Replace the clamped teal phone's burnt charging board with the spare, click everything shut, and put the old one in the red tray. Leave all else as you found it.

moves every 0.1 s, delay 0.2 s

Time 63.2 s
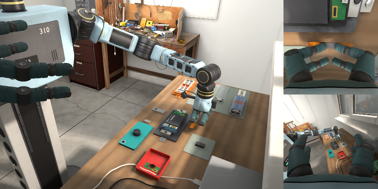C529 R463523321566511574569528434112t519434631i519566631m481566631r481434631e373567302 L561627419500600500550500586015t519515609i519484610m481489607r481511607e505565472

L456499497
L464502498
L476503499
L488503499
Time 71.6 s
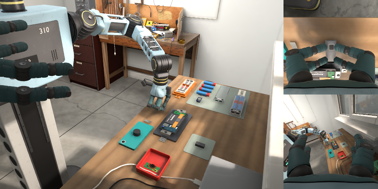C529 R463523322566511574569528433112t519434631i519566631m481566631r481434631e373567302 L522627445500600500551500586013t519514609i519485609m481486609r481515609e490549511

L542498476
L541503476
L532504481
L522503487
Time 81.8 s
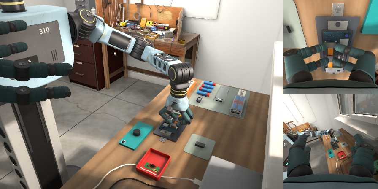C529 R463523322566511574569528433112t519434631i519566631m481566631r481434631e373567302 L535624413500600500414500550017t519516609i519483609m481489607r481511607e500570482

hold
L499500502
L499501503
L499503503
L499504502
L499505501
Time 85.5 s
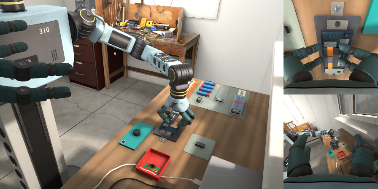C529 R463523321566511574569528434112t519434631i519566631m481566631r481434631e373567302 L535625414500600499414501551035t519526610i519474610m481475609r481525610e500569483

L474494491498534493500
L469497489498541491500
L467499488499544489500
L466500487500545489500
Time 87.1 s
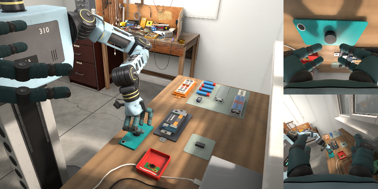C529 R463523321566511574569528434112t519434631i519566631m481566631r481434631e373567302 L503622400529594483550500587035t519526610i519474610m481474610r481525610e499570485

hold
L498502501
L497505501
L497510501500501500500
L498513501e500501500
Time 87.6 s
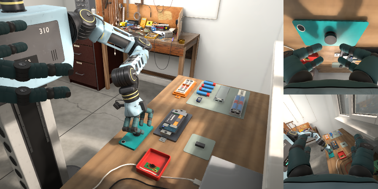C529 R463523321566511574569528434112t519434631i519566631m481566631r481434631e373567302 L503623400529594483550500586035t519526610i519474610m481474610r481525610e499570485

L499513501
L500510501
hold
hold
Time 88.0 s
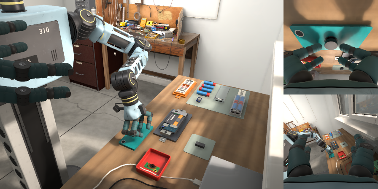C529 R463523321566511574569528434112t519434631i519566631m481566631r481434631e374567302 L502627400529594483551500586035t519526610i519474610m481474610r481525610e499571485

hold
hold
Lt500490499i500510499m500511499r500490499
Lt500497499i500505498m500505498r500495498
Lt500494496i500510494m500509494r500490494
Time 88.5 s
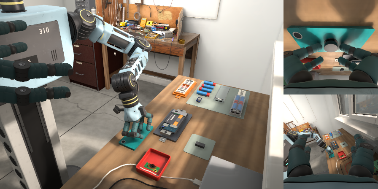C529 R463523321566511574569528434112t519434631i519566631m481566631r481434631e374567302 L502628400529594483551500586033t519524610i519476610m481476610r481524610e499571485

Lt500492494i500513492m500511492r500488492
Lt500493496i500510495m500508495r500491495
L499498501t500496499i500505499m500502500r500498500
L499497501t500497500i500503500m500497503r500503504
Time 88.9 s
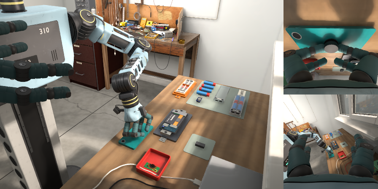C529 R463523321566511574569528434112t519434631i519566631m481566631r481434631e374567302 L502628400529594483551500586022t519520607i519482607m481486604r481513604e499571485

L499495501i500504499
L500490501r500503502
L500482501t500496499i500507497m500501501r500499500
L503475502
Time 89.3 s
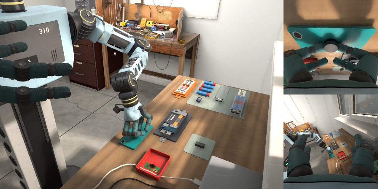C529 R463523321566511574569528434112t519434631i519566631m481566631r481434631e374567302 L502627400529594483551500586023t519520608i519480609m481485606r481514606e499570485

L508472505
L521476510
L536484517
L551492524
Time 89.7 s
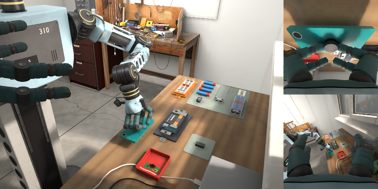C529 R463523321566511574569528434112t519434631i519566631m481566631r481434631e373567302 L505618402529594483551500586023t519520609i519481609m481486607r481513606e500566487

L561497530500499500500
L564501531
L562504529t500495497m500500499
L551506525t500494497i500508496m500502499r500498499
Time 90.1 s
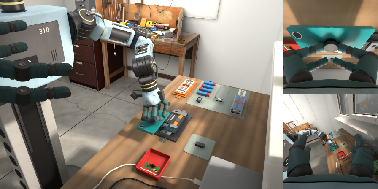C529 R463523322566511574569528434112t519434631i519566631m481566631r481434631e373567302 L525616410528594483551500586023t519520609i519481609m481487607r481513606e499559496

L537506518t500493496i500509495m500503498r500497498
L521505511t500493496i500511494m500504498r500496498
L510503505t500492495i500512492m500504497r500496497
Lt500495497i500508495m500499500r500501500
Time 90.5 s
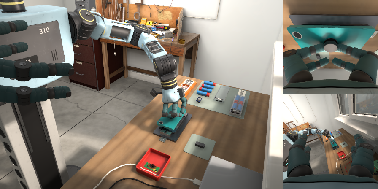C529 R463523322566511574569528433112t519434631i519566631m481566631r481434631e373567302 L539618417528594483550501586022t519519609i519481609m481488605r481511605e498557498

L500501501t500497498i500506496m500496502r500504502
hold
Lt500496499
hold
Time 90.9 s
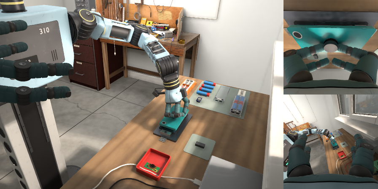C529 R463523322566511574569528433112t519434631i519566631m481566631r481434631e373567302 L541619417529594483550500586022t519519608i519481609m481488605r481511605e498557498

hold
L499501500500500501500
L499502500499501501500
L499505500
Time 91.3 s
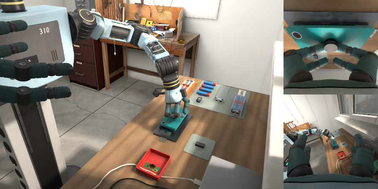C529 R463523322566511574569528433112t519434631i519566631m481566631r481434631e373567302 L541619417529594483550500586022t519519609i519481609m481486606r481513606e498558498

L499508500
L499509501500500501500
L499509501
L499509501
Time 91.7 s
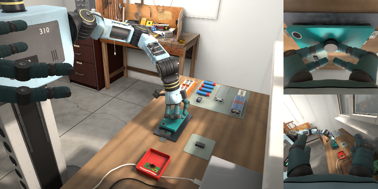C529 R463523322566511574569528433112t519434631i519566631m481566631r481434631e373567302 L541622417528594482551502586022t519519609i519481609m481486606r481513606e498558498

L499510500
L499513500t500496498i500508496m500501499r500499499
L499515500t500495498i500510496m500502499r500497499
L498515500t500494498i500510496m500504498r500496498
